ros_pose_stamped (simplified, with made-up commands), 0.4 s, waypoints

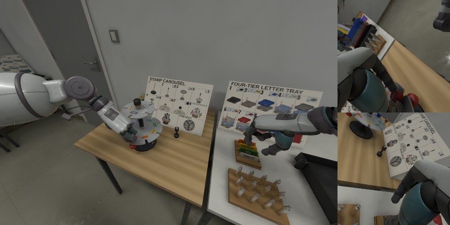R 621 -162 168, 10 -5 -99, 50 87 1, 16, tips 21 33 153, 23 83 154, 9 55 93. L 514 325 124, 33 -7 -94, 18 98 -1, 10, tips 21 -37 153, 23 -79 155, 9 -55 78. Base. Head 22 35. Camera 256 34 499, 76 31 -57, 38 -92 0
right_pose: {position: {x: 0.6213, y: -0.1624, z: 0.1678}, orientation: {x: 0.259, y: 0.964, z: -0.012, w: 0.056}}
right_gripper: {position: 0.0157}
right_thumb: {thumb_x: 0.0211, thumb_y: 0.0329, thumb_z: 0.1531}
right_index: {index_x: 0.0228, index_y: 0.0832, index_z: 0.1543}
right_middle: {middle_x: 0.0088, middle_y: 0.0547, middle_z: 0.0926}
left_pose: {position: {x: 0.5135, y: 0.3250, z: 0.1241}, orientation: {x: 0.090, y: 0.981, z: -0.021, w: 0.169}}
left_gripper: {position: 0.0100}
left_thumb: {thumb_x: 0.0210, thumb_y: -0.0369, thumb_z: 0.1527}
left_index: {index_x: 0.0234, index_y: -0.0791, index_z: 0.1546}
left_middle: {middle_x: 0.0086, middle_y: -0.0555, middle_z: 0.0782}
base: {forward: 0.0000, left: 0.0000, turn_left: 0.000}
head: {pan: 0.392, tilt: 0.609}

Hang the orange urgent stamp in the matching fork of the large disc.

right_pose: {position: {x: 0.6211, y: -0.1625, z: 0.1680}, orientation: {x: 0.259, y: 0.964, z: -0.012, w: 0.056}}
right_thumb: {thumb_x: 0.0213, thumb_y: 0.0327, thumb_z: 0.1531}
right_index: {index_x: 0.0228, index_y: 0.0831, index_z: 0.1543}
right_middle: {middle_x: 0.0088, middle_y: 0.0549, middle_z: 0.0919}
left_pose: {position: {x: 0.5135, y: 0.3250, z: 0.1242}, orientation: {x: 0.090, y: 0.981, z: -0.021, w: 0.169}}
left_gripper: {position: 0.0140}
left_thumb: {thumb_x: 0.0219, thumb_y: -0.0329, thumb_z: 0.1527}
left_index: {index_x: 0.0224, index_y: -0.0821, index_z: 0.1546}
left_middle: {middle_x: 0.0086, middle_y: -0.0545, middle_z: 0.0852}
base: {forward: -0.0001, left: -0.0001, turn_left: 0.000}
